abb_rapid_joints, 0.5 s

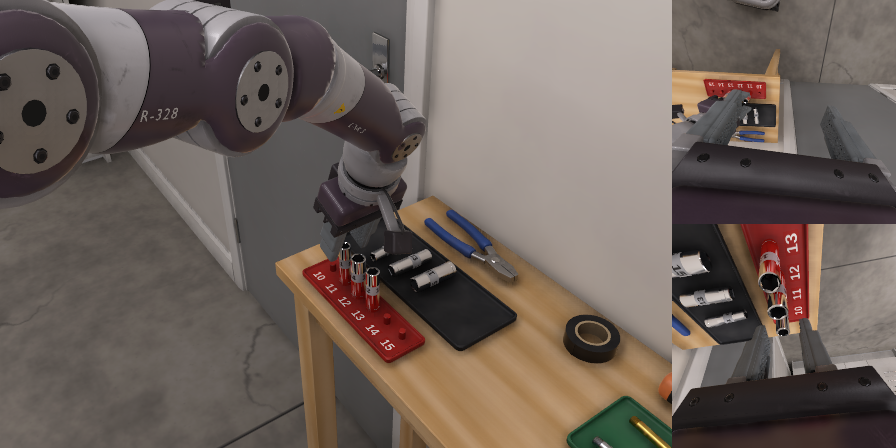R joints -31 82 16 31 29 46 -87, 520 173 78, -4 38 -92, -99 -14 -1, 36. L joints 13 18 13 114 0 35 -13, 398 268 304, 0 0 -100, 0 100 0, 94. Torso joints 895. Camera 232 -436 607, 33 73 -60, 90 -43 -3
T_ROB_R: MoveAbsJ [-30.6,81.6,15.7,31.2,29.2,45.7,-87.3], vmax, fine, tool0;
T_ROB_R: g_MoveTo 36.5;
T_ROB_L: MoveAbsJ [13.1,17.9,12.5,114.1,0.0,35.5,-13.2], vmax, fine, tool0;
T_ROB_L: g_MoveTo 94.0;
Set_torso [895.0];

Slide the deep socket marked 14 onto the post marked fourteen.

T_ROB_R: MoveAbsJ [-27.7,72.0,21.9,38.0,30.4,44.0,-91.3], vmax, fine, tool0;
T_ROB_L: MoveAbsJ [13.2,18.0,12.5,114.1,0.1,35.5,-13.3], vmax, fine, tool0;
